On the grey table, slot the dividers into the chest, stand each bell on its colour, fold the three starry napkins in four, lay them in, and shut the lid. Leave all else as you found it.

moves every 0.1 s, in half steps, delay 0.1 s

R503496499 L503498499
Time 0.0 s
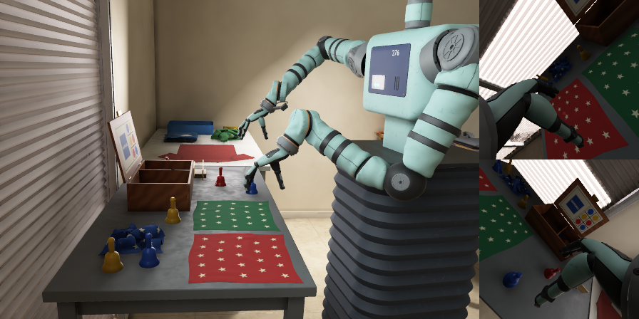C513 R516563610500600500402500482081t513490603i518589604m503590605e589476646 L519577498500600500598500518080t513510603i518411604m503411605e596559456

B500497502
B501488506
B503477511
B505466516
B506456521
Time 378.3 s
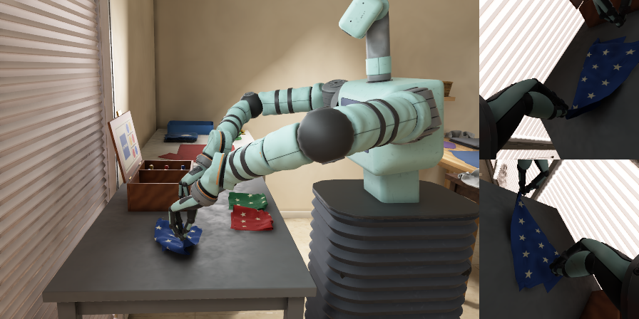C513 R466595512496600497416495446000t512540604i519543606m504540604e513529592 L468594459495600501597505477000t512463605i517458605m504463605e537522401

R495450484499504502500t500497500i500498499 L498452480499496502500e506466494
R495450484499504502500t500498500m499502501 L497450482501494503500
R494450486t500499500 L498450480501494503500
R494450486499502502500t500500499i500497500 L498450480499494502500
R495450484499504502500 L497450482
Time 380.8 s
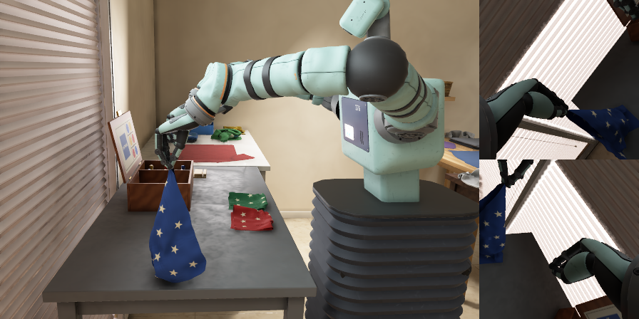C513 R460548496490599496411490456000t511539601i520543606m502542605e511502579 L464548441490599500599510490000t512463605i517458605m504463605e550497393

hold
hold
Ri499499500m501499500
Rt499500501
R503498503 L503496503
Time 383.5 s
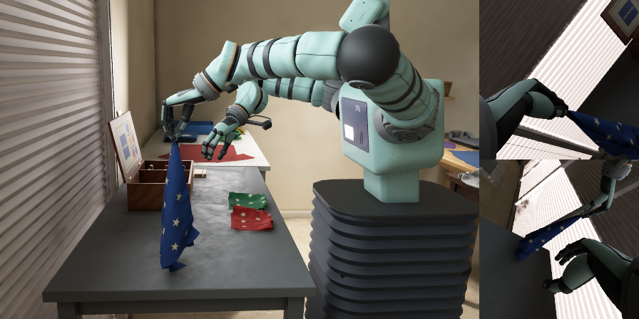C513 R486557495464593496451478415041t513513604i517565605m503566606e512509590 L465534454481598501598519490000t512463605i517458605m504463605e548492397

R533524468512480516500 L503484530498500506500
R533524466510480516500 L503484530501500504500
R533524466510480516500 L503484530501500504500
R535526467510480516500 L502484528501500504500
R535526467512478516500 L502486528501500504500
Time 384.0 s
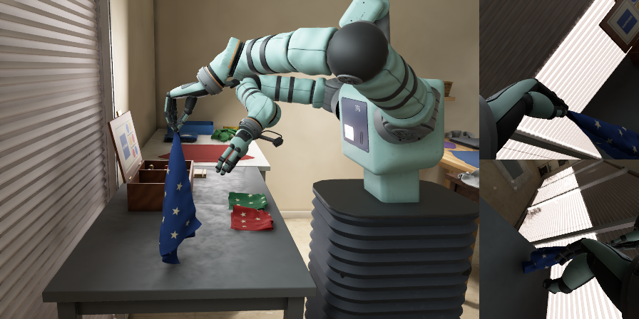C513 R494565486451587498472482406041t513513604i517565605m503566606e509514580 L465531462476597501597523490000t512463605i517458605m504463605e544491401

R533526468512478516500 L503486530500500506500e485490521
R532522470510480516500 L504484528
R529520473508484515500 L502486526499500504500
R524516478507486511500 L502490521
R517510486505490506500 L502492513501500503500
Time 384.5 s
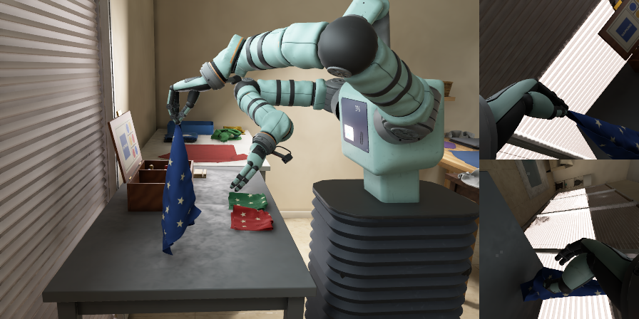C513 R501571478440580496490488401041t513513604i517565605m503566606e508517571 L465528468473596500596527490000t512463605i517458605m504463605e542488404

R510504495501496504500e501498490 L501494509
R504498499499498502500e501496496
R504496501
hold
hold
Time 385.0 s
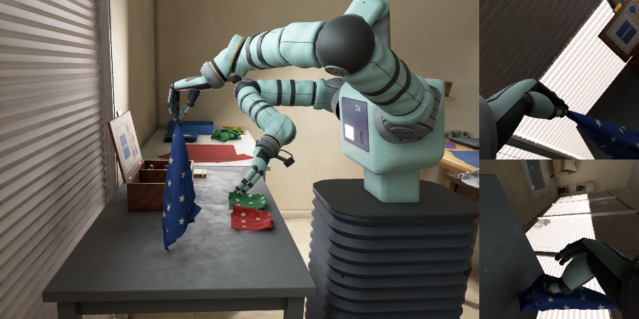C513 R503572476438579495494489401041t513513604i517565605m503566606e508518569 L464528470472596501596528490000t512463605i517458605m504463605e541488405

hold
hold
hold
hold
hold
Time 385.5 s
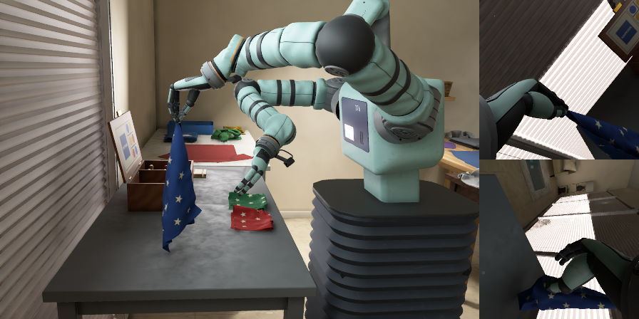C513 R503572476439579495494489401041t513513604i517565605m503566606e508518569 L464528470472596501596528490000t512463605i517458605m504463605e541488405

hold
hold
hold
hold
hold
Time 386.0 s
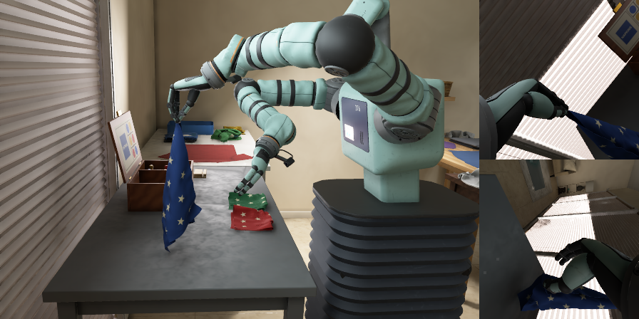C513 R503572476439579495494489401041t513513604i517565605m503566606e508518569 L464528470472596501596528490000t512463605i517458605m504463605e541488405

hold
R495500503495500503500t500504500i500496500m500496499
R490504505489500507500t500505500i500497500m500498499
R485506508482498509500t500502500i500499500m500498500
R481510509477496512500t500502500i500498500m500499500
R476512509474496515500t500509499i500493499m500496500
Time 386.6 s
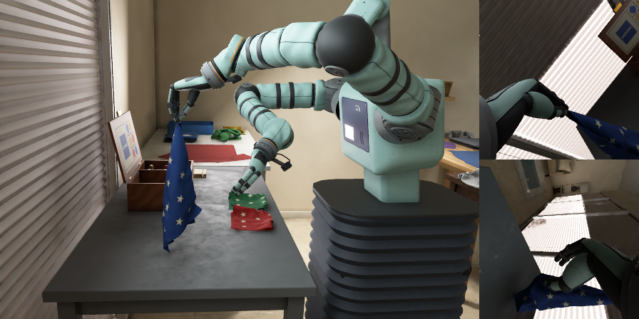C513 R500573477435576489495481402034t513516604i517563605m503563605e508523573 L464528470472596501596528490000t512463605i517458605m504463605e541488405

R474512509472498514500t500502500i500499500m500499500
R474512509472498514500t500508499i500495499m500497499
R476514509472496516500t500496501i500503501m500501501
R477512507472496516500m500501501e524562530
R477512507472498514500e526560525
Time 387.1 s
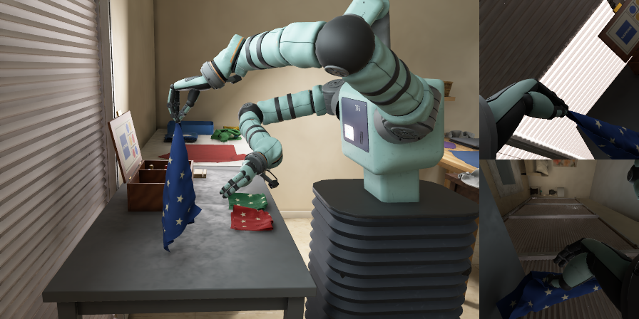C513 R492578479426559467503455411027t513521604i517560605m503561605e514544585 L464528470472596501596528490000t512463605i517458605m504463605e541488405

R479512506472498514500e530564520
R478512504474496515500
R473514498484498512500
R471514493492500506500
R469514486
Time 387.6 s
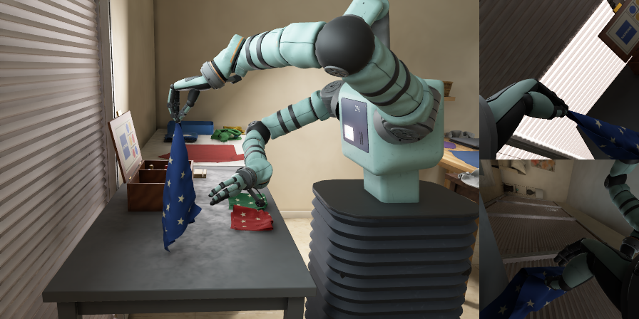C513 R484582479421542455511438422032t513517605i517562606m503562606e521557587 L464527470472596501596528490000t512463605i517458605m504463605e541488405

R467512484
R472512483
R475510486
R484506491
R491502495
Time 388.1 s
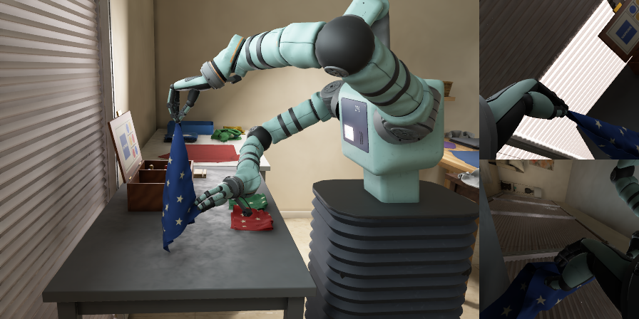C513 R476586474421542455511438423032t513517605i517562606m503562606e521559582 L464528470472596501596528490000t512463605i517458605m504463605e541488405

R497498497
hold
hold
hold
hold
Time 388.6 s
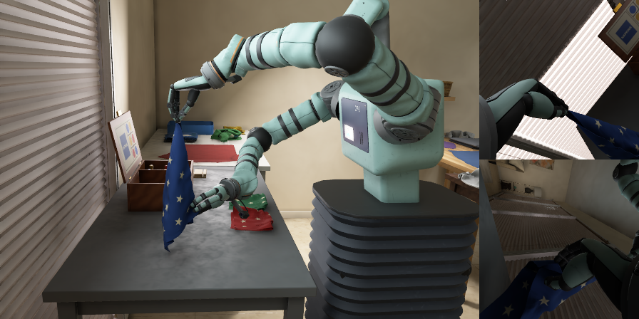C513 R475586473421542455511438423032t513517605i517562606m503562606e520560581 L464528470472596501596528490000t512463605i517458605m504463605e541488405

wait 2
R500494500t500506500i500494500m500494500
R499492497
Rt500506500i500493500m500494500
R500494500t500505500i500493500m500494500
Rt500505500i500493500m500494500
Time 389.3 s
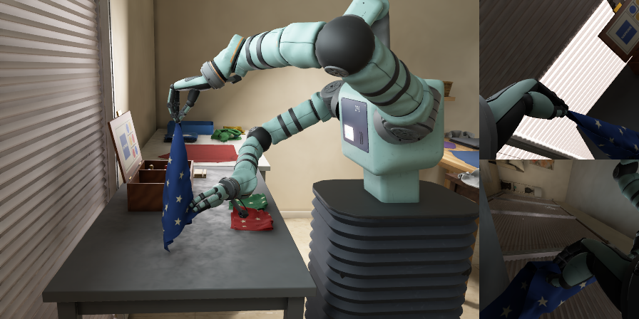C513 R474586473421542455511438423021t513523605i517556606m503556606e520559580 L464528470472596501596528490000t512463605i517458605m504463605e541488405

Rt500505499i500493499m500493499
Rt500505499i500493499m500493499
Rt500505500i500494500m500494500
Ri500495500m500495500
Rt499503500i500494499m500495500
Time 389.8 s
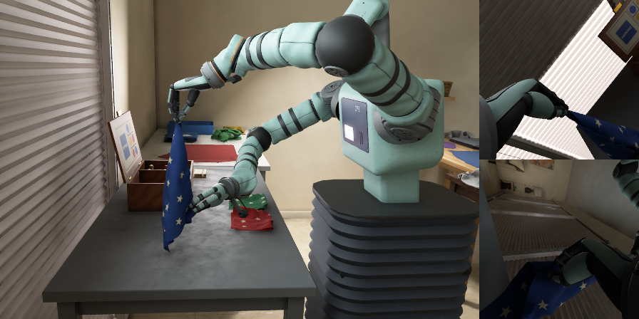C513 R474586473421542455511438423003t513530604i517545606m503546606e520559580 L464528470472596501596528490000t512463605i517458605m504463605e541488405

Rt499505500i500494499m500494500
Rt500505500m500494500
Rt500506500
Rt501507498i500496498m500497498
Rt502515495i499491497m501494497
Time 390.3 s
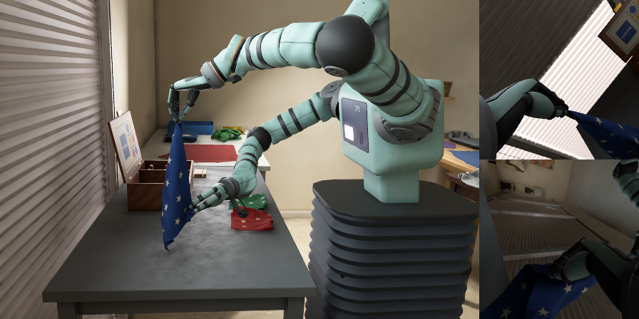C513 R474586473421542455511438423000t512531606i518541605m503540607e520559580 L464528470472596501596528490000t512463605i517458605m504463605e541488405

Rt503522491i498487494m501492495
Rt503524490i498486493m501491495
hold
Rm501492496
hold
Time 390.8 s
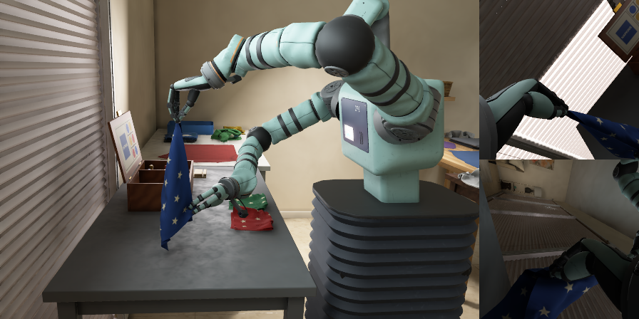C513 R474586473421542455511438423000t512533605i518539605m503539605e520559580 L464528470472596501596528490000t512463605i517458605m504463605e541488405

hold
Rm502494496
hold
hold
hold
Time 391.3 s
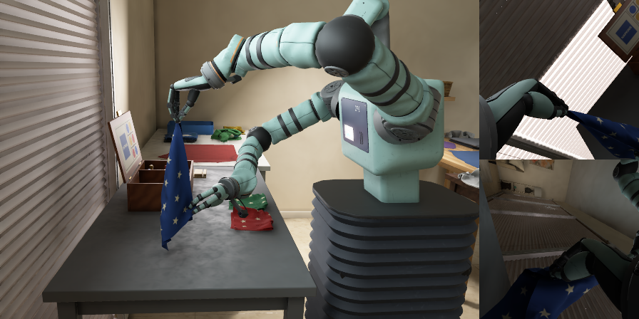C513 R474586473421542455511438423000t512534605i518539605m502538605e520559580 L464528470472596501596528490000t512463605i517458605m504463605e541488405

hold
hold
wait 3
R510492501503500499500e493486502 L503496503500496500500
R520486504504498495500 L502496507500492500500
R529480507506498494500 L503498511500486500500
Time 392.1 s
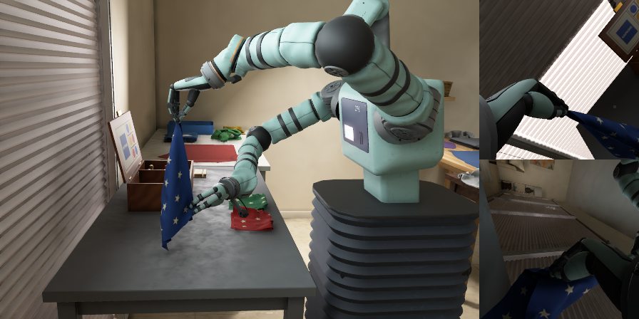C513 R475585473421543455511438422000t512534605i518539605m502538605e519558580 L464528470472596501596528492000t512463605i517458605m504463605e541488405

R537478507509498490500 L502498515501482498500
R541476509512498489500 L502498515503480499500
R543474509512498489500 L503500516503478497500
R541474509510498488500 L502500515503480497500
R541474509510498488500e484452505 L502500515505480497500
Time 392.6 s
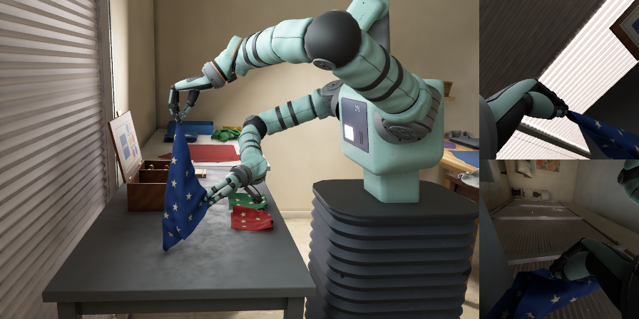C513 R486580475427554459507445417000t512534605i517539605m502538605e515547585 L464528473475597498596525510000t512463605i517458605m504463605e537485413

R541472509512498489500 L502498515505480497500
R541470511512498489500 L500500515505480497500
R538470512512498489500 L500502515506480495500
R538468514512498487500 L502504515504480495500
R538468514512498487500 L502508515503478497500
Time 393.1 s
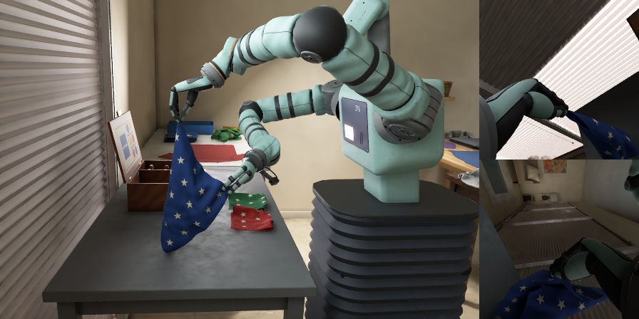C513 R496574478433565463503453412000t511534605i517539604m502538605e512536585 L464529477478598498594521528000t512463605i517458605m504463605e534483420

R536468513512498487500 L501508517505478497500
R534466513512496487500e493434496 L501508517505480497500
R536466513512496487500 L502510515504480495500
R533466516512498487500 L502514515504480495500
R532466518515498486500 L501516517503480497500
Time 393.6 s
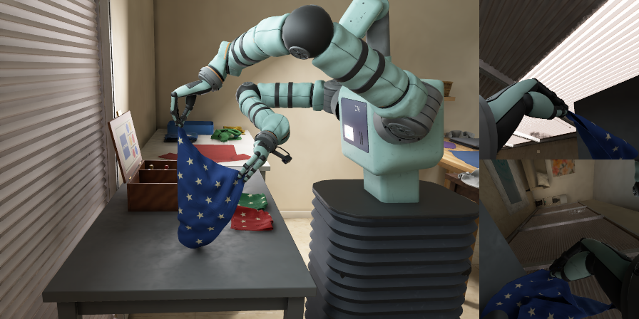C513 R507565483444578471500465406000t511534605i517539604m502538605e510516585 L464533482483599498586515549000t512462605i517458605m504463605e530481431

R532464518515498486500 L501516517503480497500
R530464518515498486500 L501516517504480495500t503481491
R525464520515496484500 L499518516504480495500
R523462522518496483500 L500520515503480497500
R521462521518498483500 L502520515503480497500
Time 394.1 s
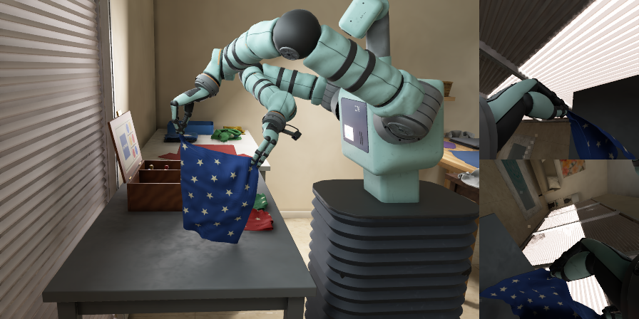C513 R514557488455587480499477403000t511534605i517539604m502538605e512500586 L463538486488599498576510564000t512462604i517458605m504463605e527482440

R519460520519498481500e535414502 L502520515501480496500
R515462519518496483500e540416500 L500520513501482496500
R509466518515496484500e536434499 L501516511503484497500
R507474511512498487500 L501512509503488499500
R506482506509500492500 L503506505501492498500
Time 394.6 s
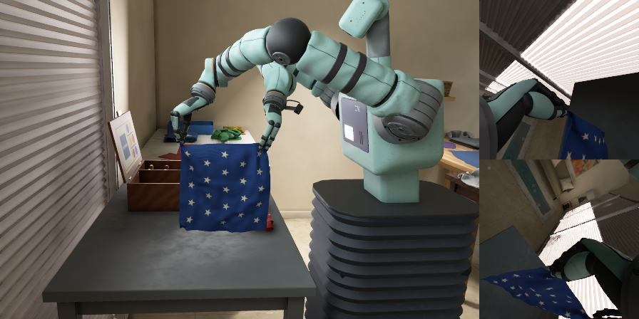C513 R518548494471595494499494400000t511534605i517539604m502539606e522478587 L463544490492600499564506577000t512462604i518458605m504463605e525484449

L502502501
hold
hold
hold
hold
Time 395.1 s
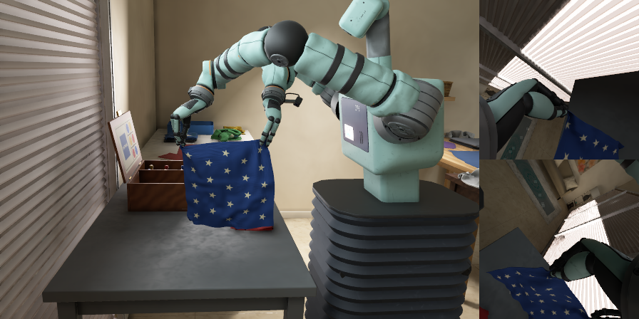C513 R519546495474597498499498400000t511534605i517539604m502539605e524474586 L463546491493600499561505579000t512462604i518458605m504463605e524485451

hold
hold
hold
hold
R503498497 L503498497
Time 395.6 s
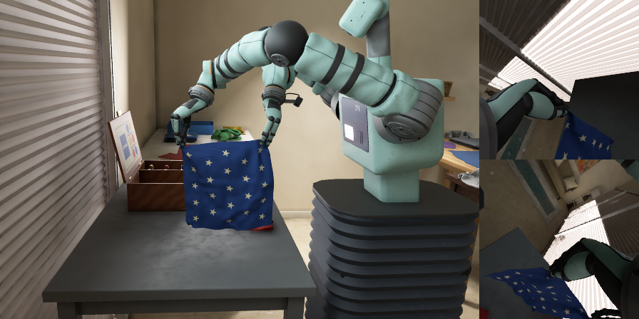C513 R519546495474597498499498400000t511534605i517539604m502539605e524474586 L463546491493600499561505579000t512462604i518458605m504463605e524485451

hold
hold
hold
hold
hold
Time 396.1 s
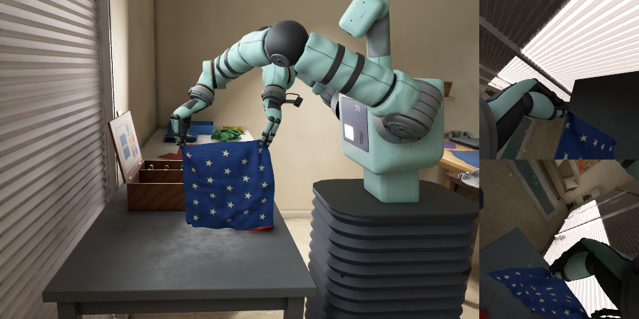C513 R519546495474597498499498400000t511534605i517539604m502539605e524474586 L463546490493600499561505579000t512462604i518458605m504463605e524485451

hold
hold
hold
hold
hold
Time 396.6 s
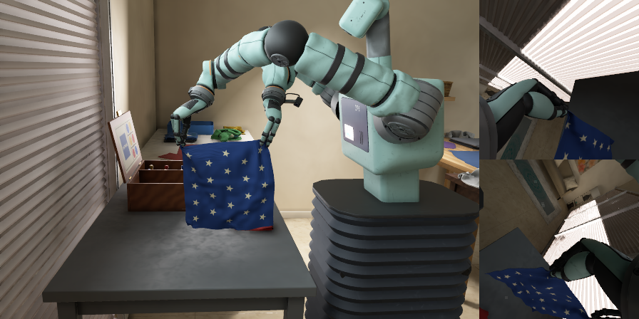C513 R519546495474597498499498400000t511534605i517539604m502539605e524474586 L463546490493600499561505579000t512462604i518458605m504463605e524485451

R503504499501500498500 L503502499503500499500
R503512499 L501510498503500497500
R503522497503500497500 L499520496504500493500
R504530495505502497500 L500528492507500492500
R505530489505502497500 L503526482508500494500
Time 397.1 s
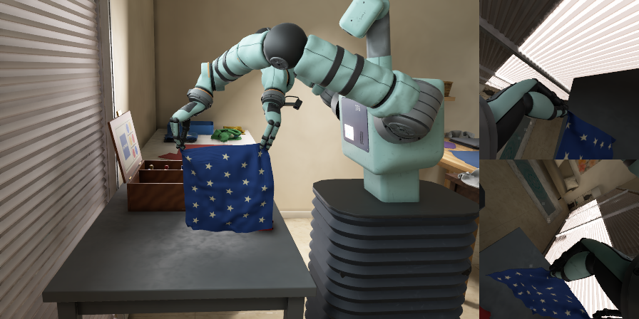C513 R519550495476597500499499400000t511534605i517539604m502539605e521477583 L463550490497600502561501579000t512462604i518458605m504463605e523488450

R506526481505502497500 L504520474508500496500
R506522473505502497500 L506516468506498500500
R506518468506500500500 L506512466506498502500
R504514466506500502500 L506512466504500499500
R506512466504502501500 L504514468
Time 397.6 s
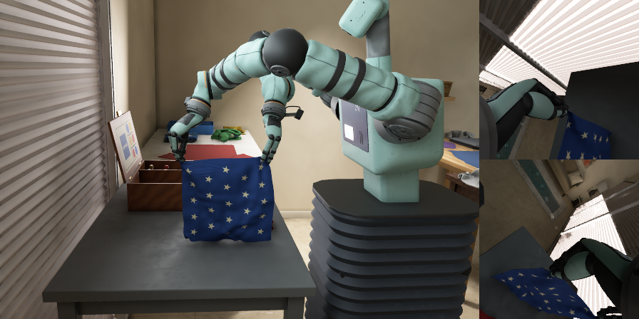C513 R520557489478597505498504400000t511534605i517539604m502539605e519479575 L463555484499600507561495579000t512462604i518458605m504463605e523490442

R506514468502502501500 L503514470502500501500
R505516470502500501500 L505516470
R505516470 L505516470502500501500
R505518470 L504516472
R504520472 L504518472
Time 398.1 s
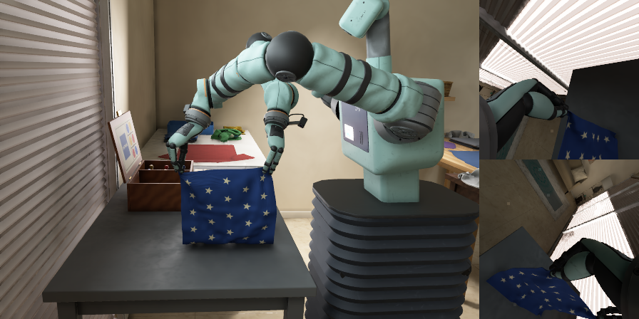C513 R520562480477597508497508400000t511534605i517539604m502539605e517482563 L464560475499600510561493579000t512462604i518458605m504463605e524492433

R504520474500502500500 L504520474
R504522474 L505522476
R505522476497500501500 L505522478498500499500
R505524478496498501500 L504522480
R505526478 L504524480496500501500
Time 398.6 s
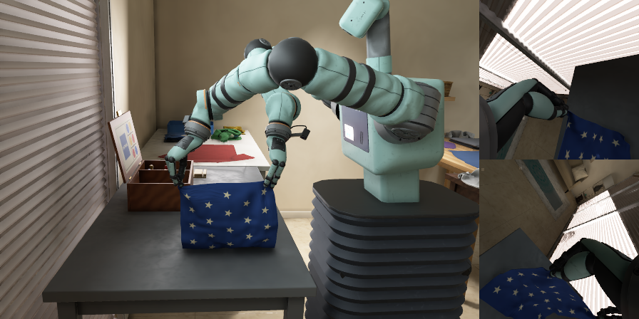C513 R521568472477597508497507400000t511534605i517539604m502539605e515488554 L465567467499600509561493579000t512462604i518458605m504463605e525495428

R504526480496500501500 L504526480496500501500
R503526482494498500500 L503526482496500501500
R503528484494498500500 L503526484494500500500
R504528487494498500500 L502526486492500500500
R504526489494500500500 L504526489494500500500
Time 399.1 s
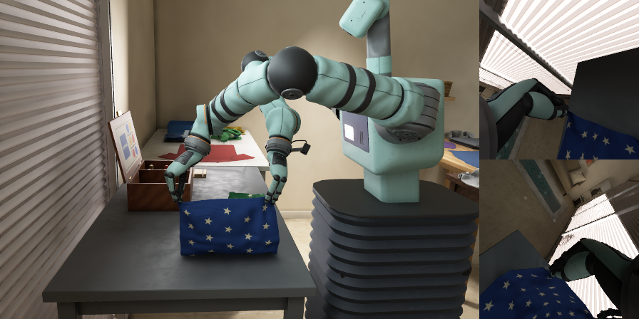C513 R521578466478597503498503400000t511534605i517539604m502539605e513500550 L465576461499600505561497579000t512462604i518458605m504463605e524500426

R505524491494500500500 L504522493494500500500
R504516495494498500500 L503514497
R503508499 L501508498498500499500
R502502501 L503502499498500499500
hold
